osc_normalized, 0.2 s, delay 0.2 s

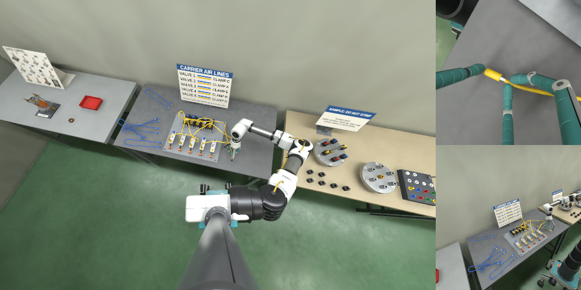R 372 -132 28, -22 6 -97, 96 -15 -23, 30, tips 0 -47 200, 10 4 200, -6 3 199. Base. Head -2 69. Camera 32 -10 1137, 36 -1 -93, -4 -100 0

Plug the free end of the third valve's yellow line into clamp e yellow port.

[-0.012, -0.008, -0.027, -0.006, 0.006, -0.007, 0.71, 0.000, 0.000, 0.000, 0.000, 0.000, 0.000, 0.000, 0.000, 0.000, 0.000, 0.000, 0.000, 0.000, 0.000]
